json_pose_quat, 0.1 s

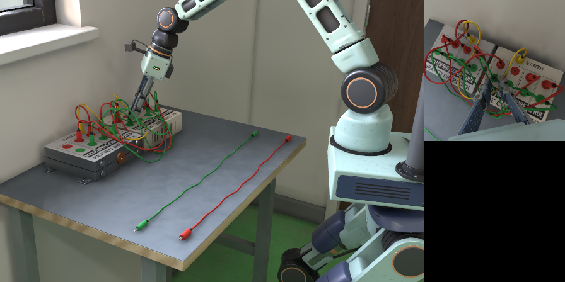R 648 -113 101, 36 12 -92, 35 -93 1, 19. Base. Camera 200 1249 640, 15 -90 -40, -98 -18 3
{"arm": {"position": [0.648, -0.113, 0.101], "rotation": [0.029, -0.965, -0.178, -0.192], "gripper": 0.019}, "base": [0.000, 0.000, 0.000]}

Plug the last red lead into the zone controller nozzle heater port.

{"arm": {"position": [0.638, -0.117, 0.134]}}
